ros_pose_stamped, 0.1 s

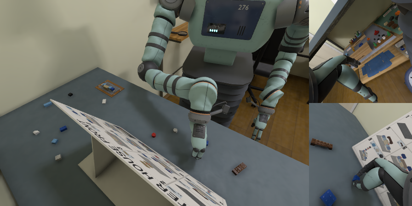R 502 9 826, 0 0 -100, 99 15 0, 4, tips 13 27 104, 15 50 106, 5 37 55. L 175 251 640, -1 0 -100, -100 0 1, 81, tips 13 10 103, 18 -89 104, 3 -90 105. Base. Camera 777 -2 1286, -66 -31 -68, -40 92 -4
right_pose: {position: {x: 0.5021, y: 0.0089, z: 0.8256}, orientation: {x: 0.651, y: 0.759, z: 0.002, w: 0.002}}
right_gripper: {position: 0.0037}
right_thumb: {thumb_x: 0.0126, thumb_y: 0.0273, thumb_z: 0.1045}
right_index: {index_x: 0.0149, index_y: 0.0501, index_z: 0.1057}
right_middle: {middle_x: 0.0052, middle_y: 0.0372, middle_z: 0.0551}
left_pose: {position: {x: 0.1748, y: 0.2512, z: 0.6401}, orientation: {x: 0.707, y: -0.707, z: -0.002, w: 0.002}}
left_gripper: {position: 0.0806}
left_thumb: {thumb_x: 0.0127, thumb_y: 0.0103, thumb_z: 0.1033}
left_index: {index_x: 0.0178, index_y: -0.0890, index_z: 0.1043}
left_middle: {middle_x: 0.0035, middle_y: -0.0895, middle_z: 0.1053}
base: {forward: 0.0000, left: 0.0000, turn_left: 0.000}

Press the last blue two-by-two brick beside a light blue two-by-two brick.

right_pose: {position: {x: 0.4973, y: -0.0035, z: 0.8541}, orientation: {x: 0.654, y: 0.756, z: 0.001, w: 0.001}}
right_gripper: {position: 0.0000}
right_thumb: {thumb_x: 0.0146, thumb_y: 0.0432, thumb_z: 0.0999}
right_index: {index_x: 0.0161, index_y: 0.0357, index_z: 0.1005}
right_middle: {middle_x: 0.0052, middle_y: 0.0372, middle_z: 0.0531}
left_pose: {position: {x: 0.1746, y: 0.2513, z: 0.6401}, orientation: {x: 0.707, y: -0.707, z: -0.001, w: 0.002}}
base: {forward: -0.0001, left: 0.0000, turn_left: 0.000}
